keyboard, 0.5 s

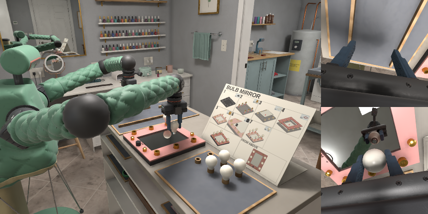R 57 462 980, 0 100 0, 93 0 38, 43. L -188 420 1298, 0 100 0, 53 0 -85, 78. Base. Camera 552, -1 35 94, 100 2 0

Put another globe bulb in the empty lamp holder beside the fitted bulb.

R> a64 r6 w60 q59 x5
